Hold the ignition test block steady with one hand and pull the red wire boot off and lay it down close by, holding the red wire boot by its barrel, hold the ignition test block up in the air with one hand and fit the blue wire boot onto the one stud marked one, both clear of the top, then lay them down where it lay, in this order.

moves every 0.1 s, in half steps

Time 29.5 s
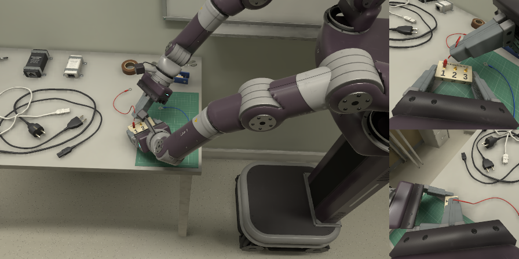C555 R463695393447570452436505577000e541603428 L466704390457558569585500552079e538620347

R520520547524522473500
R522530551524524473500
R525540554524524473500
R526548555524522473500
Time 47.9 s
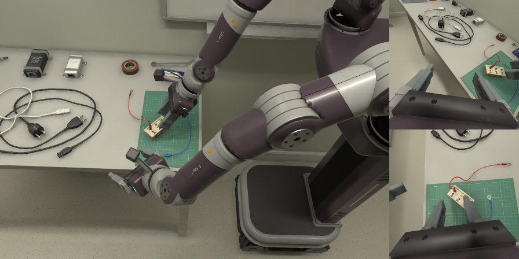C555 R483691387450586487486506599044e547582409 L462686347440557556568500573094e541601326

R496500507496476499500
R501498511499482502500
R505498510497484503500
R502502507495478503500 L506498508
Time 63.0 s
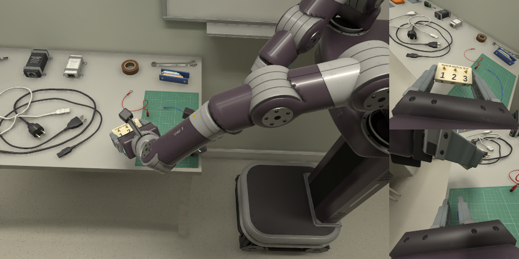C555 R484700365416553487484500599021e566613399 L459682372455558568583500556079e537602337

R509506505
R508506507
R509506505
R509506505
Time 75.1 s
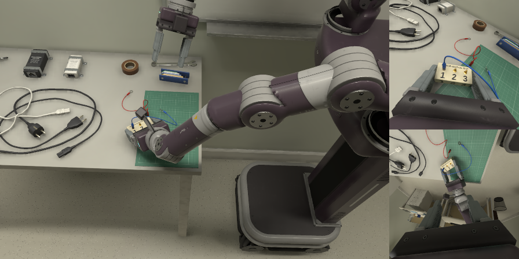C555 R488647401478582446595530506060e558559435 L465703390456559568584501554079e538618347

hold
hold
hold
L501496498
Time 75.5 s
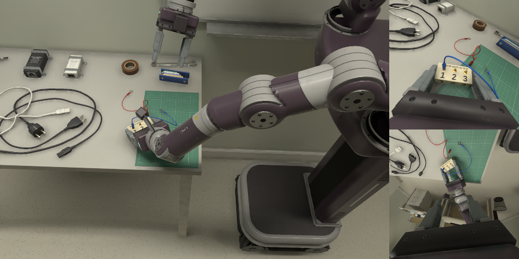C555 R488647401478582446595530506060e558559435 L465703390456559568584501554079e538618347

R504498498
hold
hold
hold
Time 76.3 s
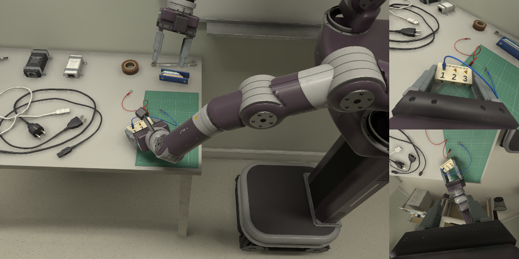C555 R488647401478582446595530506060e558559435 L465703389456559568584501554079e538618347

hold
L503498500
L503502500
L503504500
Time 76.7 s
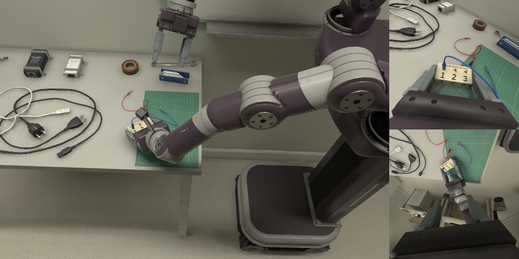C555 R488647401478582446595530506060e558559435 L465703389456559568584501554079e538618347

L503506500
L501506498500500500500
L501506498
L503498500500500500500
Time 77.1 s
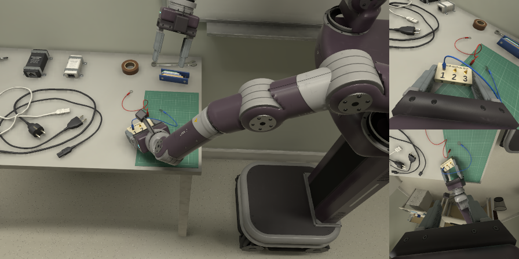C555 R488647401478582446595530506060e558559435 L465704389456558569584500554079e538620347

hold
hold
hold
hold
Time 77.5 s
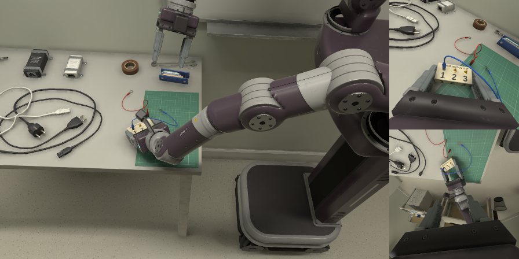C555 R488647401478582446595530507060e558559435 L465704389456558568584500554079e538620347

hold
hold
hold
hold
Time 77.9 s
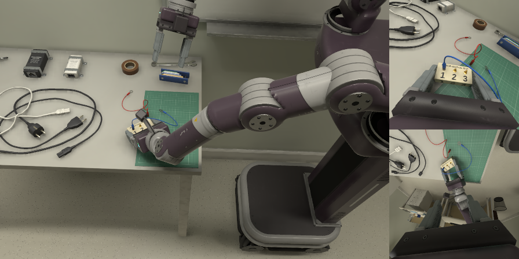C555 R488647401478582446595530507060e558559435 L465704389456558568584500554079e538620347

hold
L503498500500500500515
hold
hold
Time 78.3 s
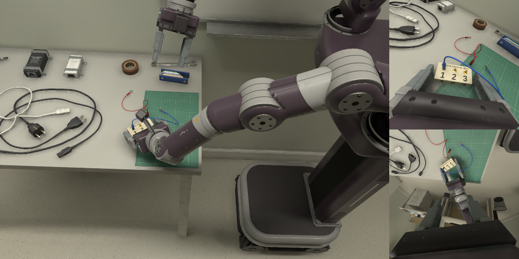C555 R488647401478582446595530506060e558559435 L465704389456558568584500554094e538620347

hold
L503496497
L512492484
L525486466
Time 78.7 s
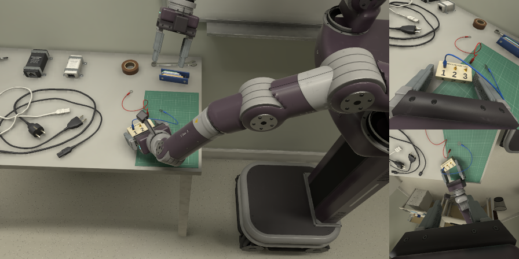C555 R488647401478582446595530507060e558559435 L466703387456558568584500554094e538619346

L534474452
L539464446
L539444446
L536426449
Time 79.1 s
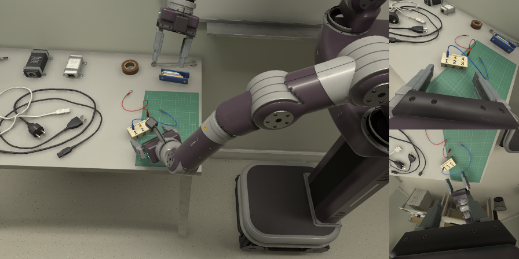C555 R488647400478582446595530507060e558559435 L473695376455558568584501555094e540607340

L530428460
L522446472498502499500
L513470485
L505486494
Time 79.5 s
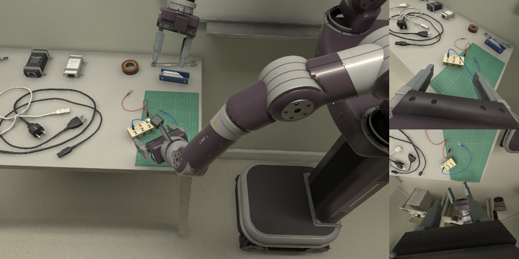C555 R488647400478582446595530507060e558559435 L477686371456559568584501554094e543595336

hold
hold
hold
hold
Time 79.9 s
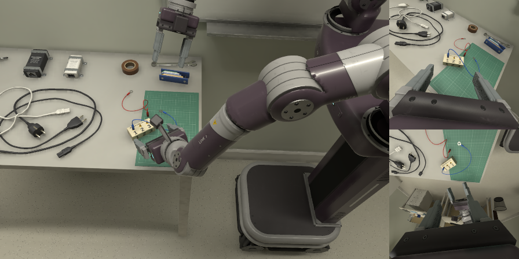C555 R488647400478582446595530507060e558559435 L477685370456559568584501554094e543595335

hold
hold
hold
hold
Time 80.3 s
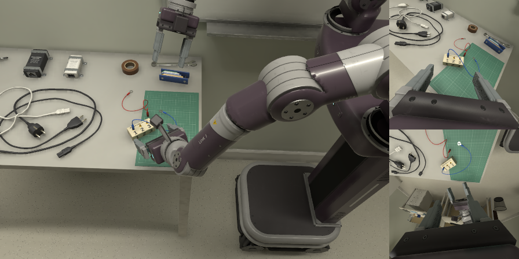C555 R488647400478582446595530507060e558559435 L477685370456559568584501554094e543595335

hold
hold
hold
hold
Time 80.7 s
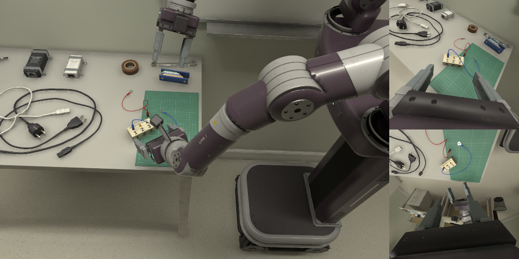C555 R488647400478582446595530507060e558559435 L477685370456559568584501554094e543595335

hold
hold
hold
hold
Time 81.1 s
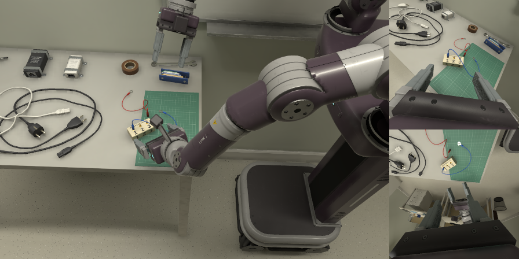C555 R488647400478582446595530507060e558559435 L477685370456559568584501554094e543595335

hold
hold
hold
hold
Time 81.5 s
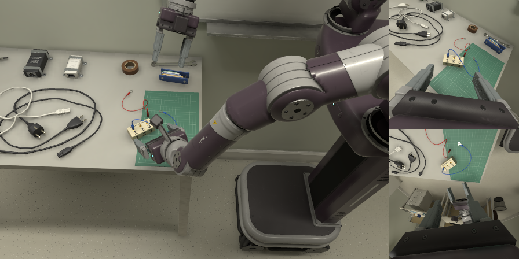C555 R488647400478582446595530507060e558559435 L477685370456559568584501554094e543595335

hold
hold
hold
hold
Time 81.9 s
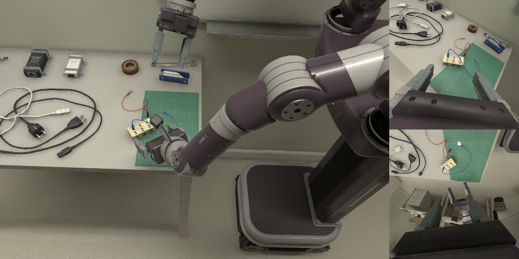C555 R488647400478582446595530507060e558559435 L477685370456559568584501554094e543595335

hold
hold
hold
hold
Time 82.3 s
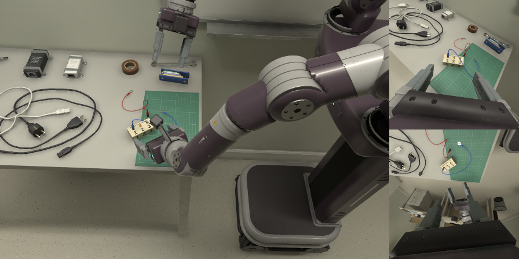C555 R488647400478582446595530507060e558559435 L477685370456559568584501554094e543595335

done
